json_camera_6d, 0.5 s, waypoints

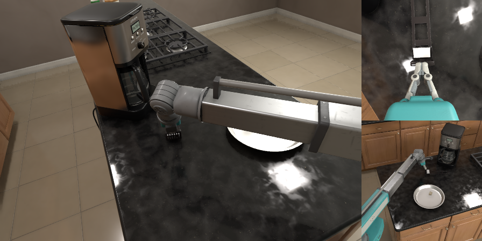R -28 30 747, 4 45 89, 99 -14 2, 0. Camera 568, -9 -75 -66
{"arm": {"position": [-0.028, 0.030, 0.747], "rotation": [-0.131, -0.885, 0.447, 0.990, -0.136, 0.022], "gripper": 0.000}}

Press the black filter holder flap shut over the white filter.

{"arm": {"position": [-0.030, 0.018, 0.766], "rotation": [-0.129, -0.864, 0.487, 0.991, -0.136, 0.021], "gripper": 0.000}}
